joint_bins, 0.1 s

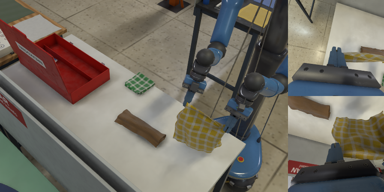R joints -17 25 101 -6 -97 -15, 636 -64 303, 49 5 -87, -46 87 -21, 2. L joints -8 23 105 -4 -99 -169, 636 149 310, 50 -1 -87, 6 -100 4, 4. Torso joints 827. Base. Camera 1457 400 1305, -52 -46 -72, -68 74 3

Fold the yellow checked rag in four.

128 129 125 127 129 128 7 128 129 125 128 130 128 15 128 128 128 128
